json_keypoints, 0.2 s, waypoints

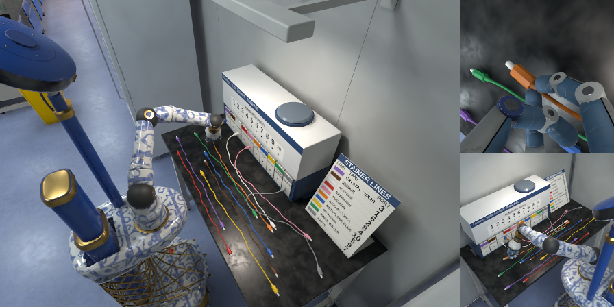R 526 339 891, 9 50 -86, -17 -85 -50, 14, tips 0 28 100, 9 1 143, -8 0 144. Base. Camera 114 -739 1892, 31 64 -70, 88 -47 -3
{"arm": {"points": [515.1, 279.2, 994.4, 529.2, 353.1, 899.4, 523.5, 324.3, 882.2], "thumb": [0.0, 28.0, 100.5], "index": [8.8, 0.9, 143.5], "middle": [-8.1, 0.1, 143.8]}, "base": [0.0, 0.0, 0.000]}

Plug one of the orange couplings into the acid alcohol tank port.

{"arm": {"points": [512.5, 230.6, 1010.4, 545.4, 295.8, 913.9, 532.5, 271.5, 898.2], "thumb": [0.0, 28.1, 100.4], "index": [-6.2, -0.9, 135.4], "middle": [6.6, -0.8, 135.7]}, "base": [0.3, 0.2, -0.001]}
